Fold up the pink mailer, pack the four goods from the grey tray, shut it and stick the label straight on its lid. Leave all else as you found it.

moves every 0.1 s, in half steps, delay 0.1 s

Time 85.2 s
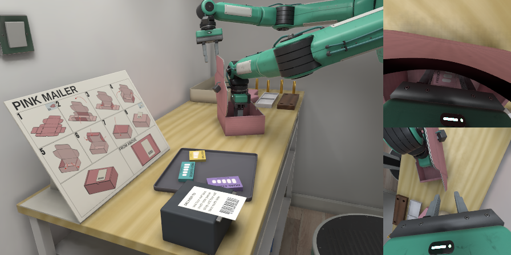C519 R521539575508596474400507495037e607497608 L544600532500600500496500600059e569521444

hold
hold
L502498496
hold
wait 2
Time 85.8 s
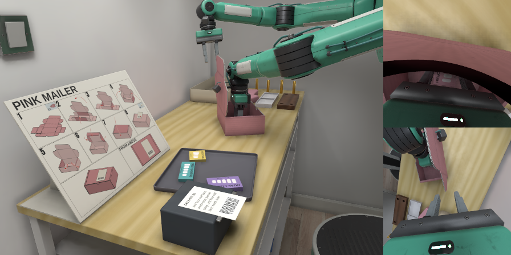C519 R521539575508596474400507495037e606497608 L544600531500600500496500600059e569521444

L503498497500500500515
hold
L501498498
hold
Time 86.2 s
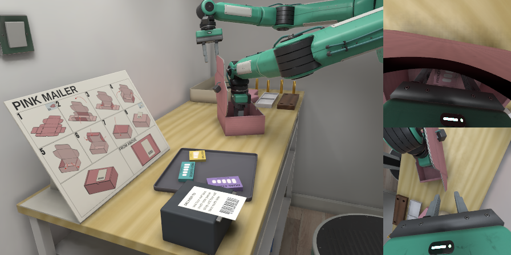C519 R521539574508596474400507495037e606497608 L545600531500600500496500600074e569521444

L503484499
L503460499
L505432498499506502500e489464495
L514410497499520502500e484448491
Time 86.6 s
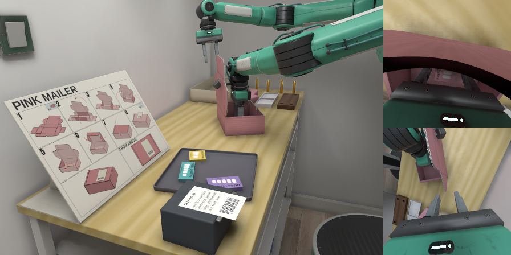C519 R521539575508596474400507495037e606497608 L544594531500600500496500600074e569520443

L521402487500530500500
L524410471498536499500
L520432443498536499500
L517464416500536500500
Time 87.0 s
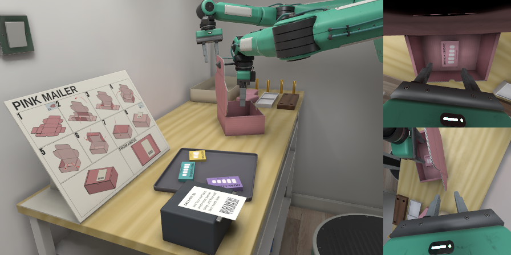C519 R521539575508596474400507495037e607497608 L548575528499600500519500598074e565509438

L513488394501534498500
L514498388501534498500e509490395
L514500388498534499500
L511500389498532499500
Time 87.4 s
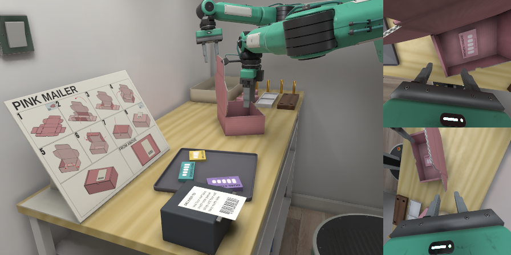C519 R520539574508596474400507495037e606497608 L551572506500600501543499590074e566506417

L506502391498532499500
L495504391500532500500e531488404
L483506394500534500500
L470508398498534499500
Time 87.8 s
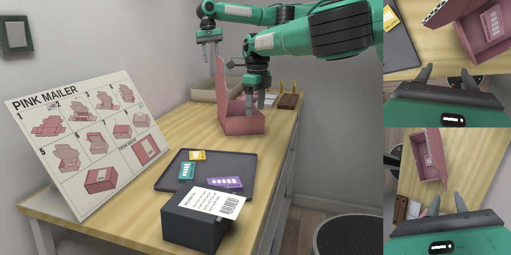C519 R521539574508596474400507495037e606497608 L551573483500600501564500577074e571504395

L462512401498532499500
L455514402500532500500
L453514403499532502500e531492448
L453514403499532502500e527490457
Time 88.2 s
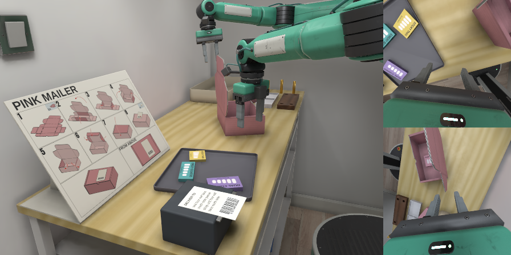C519 R521539574508596474400507495037e606497608 L542576461500600501580499559074e579502379

L454514406499534502500
L454514404499534502500
L454512404500532500500
L453512403500532500500
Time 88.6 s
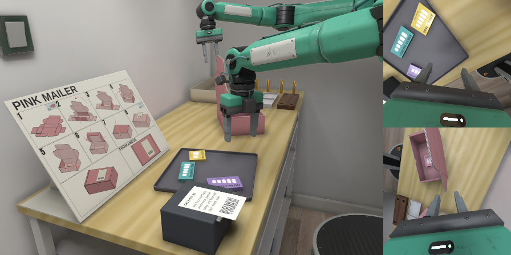C519 R521539574508596474400507495037e606497608 L532580441500600500592500538074e586501369

L452514405499532502500e513496484
L453514408499532502500
L461510420497528501500
L472508440499522502500
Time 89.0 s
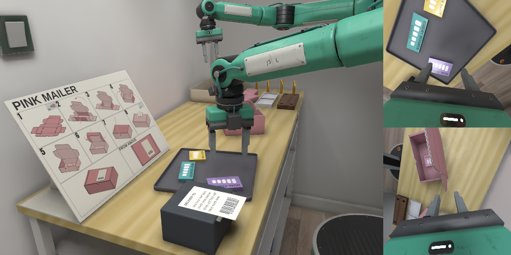C519 R521539574508596474400507495037e606497608 L521583420501600501599499516074e591500364

L483502464499514502500
L496498485
hold
hold
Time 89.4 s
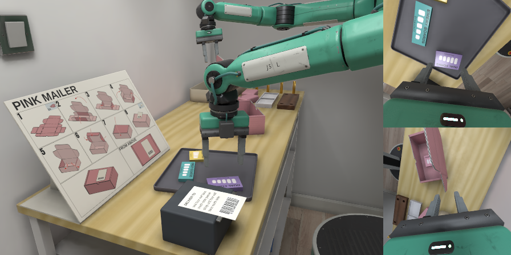C519 R520539574508596474400507495037e606497608 L518584413500600500600500507074e592501363

hold
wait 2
L502498505
hold
hold
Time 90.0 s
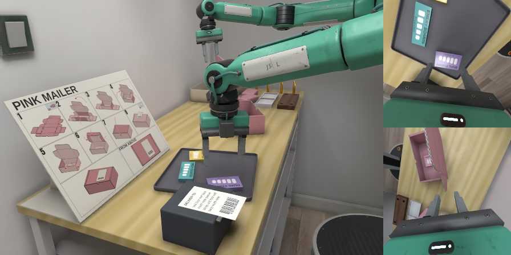C519 R521539574508596474400507495037e606497608 L518584414500600500600500507074e592501363

hold
L504512500500500500527
L504528500
L504540500
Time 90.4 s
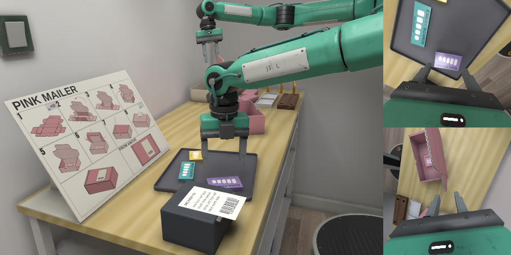C519 R521539574508596474400507495037e606497608 L519586414500600500600500507090e592501363

L504542500
L504540500500498500500
L502532501
L501526503
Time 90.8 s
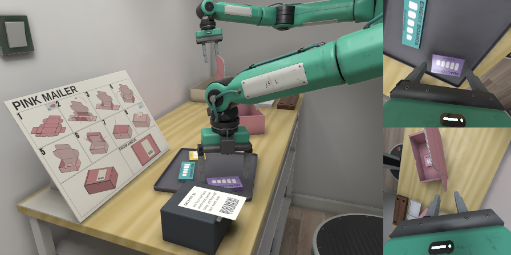C519 R520539574508596474400507495037e606497608 L519595413500600500600500508101e592505364

L502522501e491506511
L502512501
hold
hold
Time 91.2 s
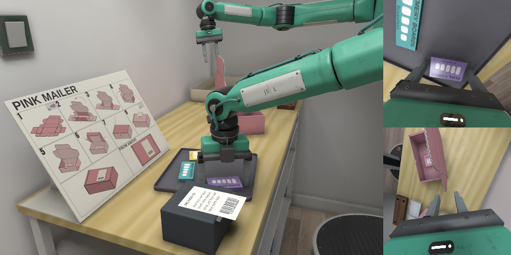C519 R520539574508596474400507495037e606497608 L519599413500600500600500508101e590506366

hold
L502496501500500500497
hold
L504498502499500502497
L504498502
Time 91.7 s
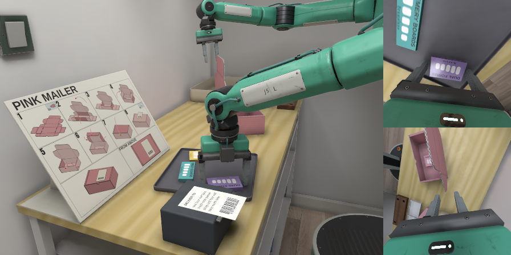C519 R520539574508596474400507495037e606497608 L519599413500600500600500508098e590506366

L502498501500500500497
hold
L502498501500500500497
hold
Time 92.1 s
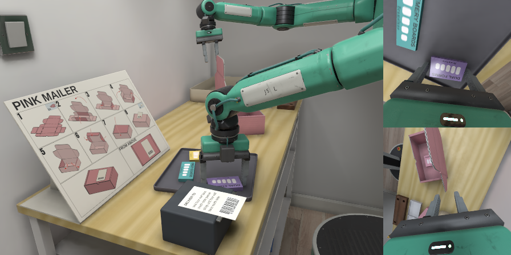C519 R521539574508596474400507495037e606497608 L519599413500600500600500508091e590506366

L504496502500500500497
hold
L502496501500500500497
hold
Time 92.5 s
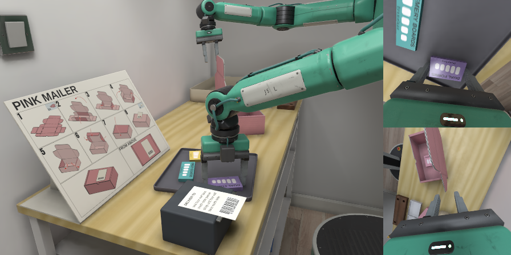C519 R521539574508596474400507495037e606497608 L519599414500600500600500508085e591506365

L502494501
L504470502
L507444505500500500497
L516430524500492500500
